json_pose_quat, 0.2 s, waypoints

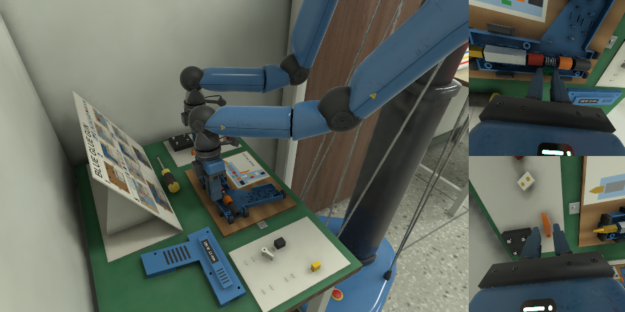R 471 -285 836, 0 0 -100, -12 99 0, 27. L 498 -37 823, -2 17 -99, -11 98 17, 19. Base. Camera 661 542 1432, -28 -73 -62, -93 37 -1
{"right": {"position": [0.471, -0.285, 0.836], "rotation": [0.001, -0.062, 0.998, 0.000], "gripper": 0.027}, "left": {"position": [0.498, -0.037, 0.823], "rotation": [0.004, 0.056, -0.995, -0.085], "gripper": 0.019}, "base": [0.000, 0.000, 0.000]}

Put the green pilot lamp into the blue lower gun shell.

{"left": {"position": [0.499, -0.038, 0.822], "rotation": [0.003, 0.056, -0.995, -0.083], "gripper": 0.009}}
